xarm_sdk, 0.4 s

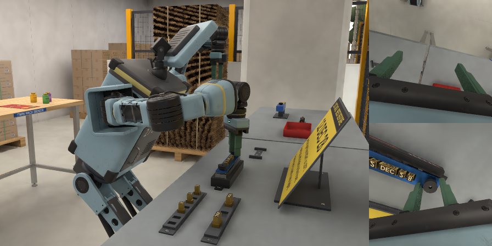R 500 -167 67, 1 -1 -100, -59 81 -1, 36. L 303 309 289, 0 0 -100, 0 100 0, 110. Base. Camera 728 -1296 393, -34 92 -20, 94 35 1
right.set_servo_cartesian([499.6, -167.0, 66.8, -179.4, 0.2, -144.1])
right.set_gripper_position(279)
left.set_servo_cartesian([302.5, 308.6, 288.8, -180.0, 0.0, -180.0])
left.set_gripper_position(850)
base.move(0.0, 0.0, 0.0)

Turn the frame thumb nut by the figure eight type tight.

right.set_servo_cartesian([499.6, -167.2, 66.7, -179.9, 0.4, -150.3])
right.set_gripper_position(117)
left.set_servo_cartesian([302.6, 308.6, 288.8, -180.0, 0.0, -180.0])
base.move(0.1, -0.1, 0.0)
